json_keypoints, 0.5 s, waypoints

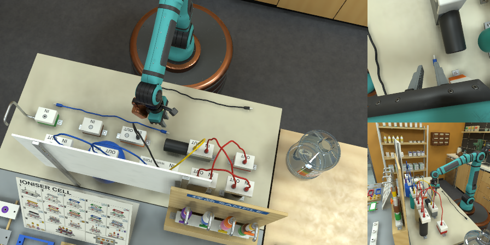R 593 178 857, 2 32 -95, 98 18 9, 27. Base. Camera 1116 418 2494, -32 -10 -94, -43 90 5
{"arm": {"points": [590.2, 139.9, 970.9, 569.8, 173.6, 855.1, 616.2, 182.3, 859.1]}, "base": [0.0, 0.0, 0.000]}

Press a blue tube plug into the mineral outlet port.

{"arm": {"points": [615.6, 127.2, 942.0, 591.2, 175.2, 832.2, 638.6, 176.4, 832.4]}, "base": [-0.1, 0.0, 0.000]}
